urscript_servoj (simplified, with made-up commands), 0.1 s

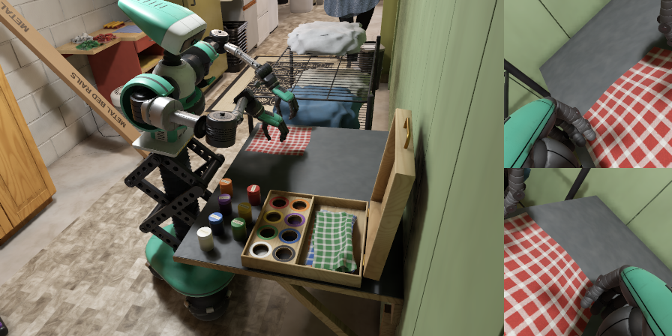R joints 93 17 -98 117 -139 81 -89, 409 98 67, 3 5 -100, 96 27 4, 34, tips 15 23 124, 21 71 125, 4 72 125, -13 72 122, -28 73 109. L joints 82 100 -90 136 59 -41 37, 409 298 67, 3 -5 -100, -98 21 -4, 34, tips 15 -22 124, 21 -71 126, 4 -71 125, -13 -72 122, -28 -74 109. Torso joints 217. Base. Camera 776 -1253 837, -28 79 -55, 96 29 -8
right: servoj([1.6144, 0.2989, -1.7071, 2.0448, -2.4341, 1.4112, -1.5500])
right: rq_move(166)
right: set_thumb([0.015, 0.023, 0.124])
right: set_index([0.021, 0.071, 0.125])
right: set_middle([0.004, 0.072, 0.125])
right: set_ring([-0.013, 0.072, 0.122])
right: set_little([-0.028, 0.073, 0.109])
left: servoj([1.4355, 1.7468, -1.5708, 2.3786, 1.0216, -0.7208, 0.6517])
left: rq_move(165)
left: set_thumb([0.015, -0.022, 0.124])
left: set_index([0.021, -0.071, 0.126])
left: set_middle([0.004, -0.071, 0.125])
left: set_ring([-0.013, -0.072, 0.122])
left: set_little([-0.028, -0.074, 0.109])
set_torso([0.217])
set_base([0.000, 0.000, 0.0000])

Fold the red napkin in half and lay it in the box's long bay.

right: servoj([1.5761, 0.2907, -1.7558, 2.0261, -2.4971, 1.3900, -1.5155])
right: rq_move(165)
right: set_ring([-0.013, 0.072, 0.121])
left: servoj([1.3896, 1.7191, -1.6163, 2.3444, 0.9298, -0.6545, 0.6890])
left: rq_move(166)
set_base([0.000, 0.000, -0.0001])
